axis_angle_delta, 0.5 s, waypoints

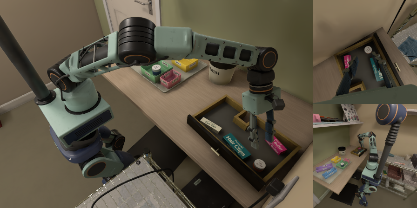R 402 -586 118, -13 -41 -90, -96 29 0, 51. Base. Camera -81 -650 712, 41 54 -73, 75 -65 -7

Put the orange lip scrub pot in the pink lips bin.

position: -2.4 -3.3 -3.2; rotation: -0.65 0.17 0.74 6.7
base: 0.0 0.0 0.0
